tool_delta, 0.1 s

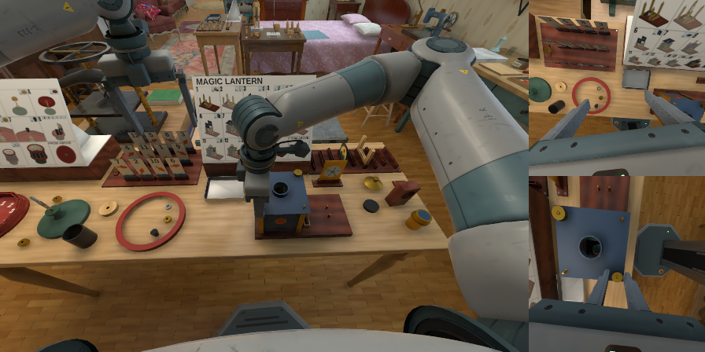R -11 441 268, 0 100 0, -3 0 -100, 34. L -258 300 431, 0 100 0, 97 0 25, 128. Base. Camera 608, 0 76 65, 100 0 0

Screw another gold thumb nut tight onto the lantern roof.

R500500500500500495500 L500500500500500500500 B500500500
